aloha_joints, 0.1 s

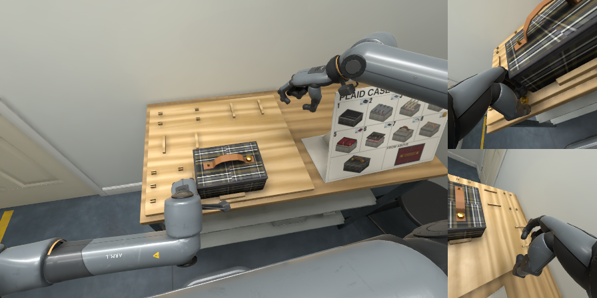R joints 15 92 -22 118 96 -45 -12, 528 -328 212, 0 0 -100, 76 65 0, 21, tips 17 20 108, 26 72 109, 6 44 74, -13 40 66. L joints 33 41 -87 126 -1 -91 100, 370 25 35, -4 0 -100, -100 -8 4, 23, tips 17 -27 124, 25 -66 125, 6 -67 125, -13 -40 67. Torso joints 707. Base. Head -13 55. Camera 120 -16 651, 56 -13 -82, -22 -98 0
[0.571, 0.717, -1.521, 2.195, -0.017, -1.580, 1.752, 0.24, 0.017, -0.027, 0.124, 0.025, -0.066, 0.125, 0.006, -0.067, 0.125, -0.013, -0.040, 0.067, 0.270, 1.611, -0.390, 2.061, 1.678, -0.791, -0.207, 0.22, 0.017, 0.020, 0.108, 0.026, 0.072, 0.109, 0.006, 0.044, 0.074, -0.013, 0.040, 0.066, 0.707, 0.000, 0.000, 0.000, -0.222, 0.960]

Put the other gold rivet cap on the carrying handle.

[0.571, 0.717, -1.520, 2.195, -0.016, -1.581, 1.751, 0.22, 0.017, -0.029, 0.124, 0.025, -0.064, 0.125, 0.006, -0.065, 0.125, -0.013, -0.040, 0.067, 0.270, 1.611, -0.390, 2.060, 1.678, -0.791, -0.207, 0.22, 0.018, 0.020, 0.108, 0.026, 0.073, 0.109, 0.006, 0.044, 0.075, -0.013, 0.040, 0.066, 0.707, 0.000, 0.000, 0.000, -0.221, 0.960]
